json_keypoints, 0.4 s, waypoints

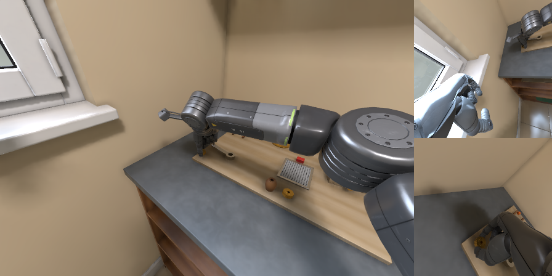R 671 20 37, 0 0 -100, 99 -17 0, 11, tips 15 27 124, 16 62 125, 7 44 69, -10 40 61, -21 40 55. L 344 316 303, 0 0 -100, -100 -1 0, 18, tips 17 -24 106, 17 -70 108, 6 -44 74, -10 -40 66, -21 -39 59. Base. Head 0 17. Camera 217 2 366, 85 0 -52, 0 -100 0
{"right": {"points": [670.8, 18.9, 157.0, 655.7, 22.1, 37.0, 685.8, 16.9, 36.9], "thumb": [15.1, 27.4, 124.1], "index": [15.7, 62.4, 125.5], "middle": [6.6, 43.5, 69.4], "ring": [-9.6, 40.2, 61.1], "little": [-20.8, 39.9, 55.1]}, "left": {"points": [343.8, 317.0, 422.7, 325.0, 316.3, 302.7, 362.7, 316.6, 302.7], "thumb": [16.9, -24.1, 106.4], "index": [17.1, -69.9, 108.1], "middle": [6.5, -43.8, 73.7], "ring": [-10.0, -40.2, 66.2], "little": [-21.1, -38.9, 59.5]}, "base": [0.0, 0.0, 0.000], "head": [-0.001, 0.297]}

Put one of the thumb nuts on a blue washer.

{"right": {"points": [640.6, 6.9, 224.2, 630.8, 9.1, 104.2, 650.5, 5.7, 104.2], "thumb": [16.1, 39.5, 120.8], "index": [17.4, 50.7, 121.7], "middle": [6.6, 43.5, 66.0], "ring": [-9.6, 40.6, 57.7], "little": [-21.1, 40.6, 52.3]}, "left": {"points": [343.7, 316.9, 422.8, 324.7, 316.2, 302.8, 362.7, 316.4, 302.8], "middle": [6.5, -43.9, 73.4], "ring": [-10.0, -40.3, 65.6], "little": [-20.7, -38.8, 59.5]}, "head": [0.000, 0.299]}
